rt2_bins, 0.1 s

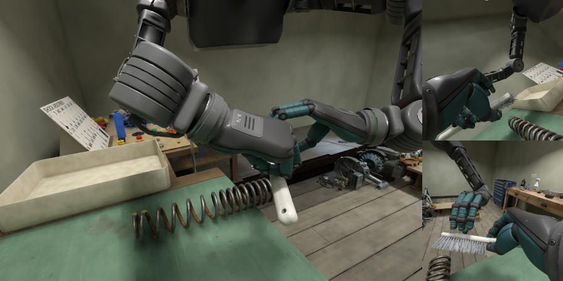R 531 -76 1019, -38 35 -86, 46 87 15, 5, tips 14 34 125, 24 55 126, 6 54 125, -10 40 65. L 461 -38 1037, -25 -78 -57, 14 56 -82, 44, tips 15 -17 124, 21 -76 126, 4 -76 125, -13 -77 122. Base. Camera 810 -206 1182, -93 11 -35, 14 99 -7

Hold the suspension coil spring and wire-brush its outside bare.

0 128 128 128 128 128 128 255 128 128 128 128 128 128 128 128 128 128 128 128 127 124 125 128 128 128 137 128 128 128 128 128 128 128 128 128 128 128 128 128 128 128
